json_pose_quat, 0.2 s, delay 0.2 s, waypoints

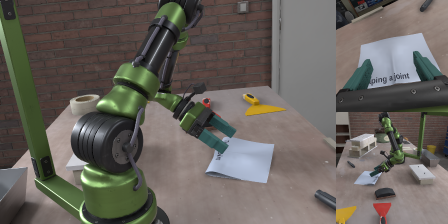R 391 54 55, 31 -76 -57, -93 -38 0, 88. Camera -258 -422 424, 65 69 -33, 70 -71 -10
{"arm": {"position": [0.391, 0.054, 0.055], "rotation": [0.257, 0.735, -0.496, 0.384], "gripper": 0.088}}

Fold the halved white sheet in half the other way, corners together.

{"arm": {"position": [0.398, 0.036, 0.032], "rotation": [0.252, 0.740, -0.497, 0.377]}}
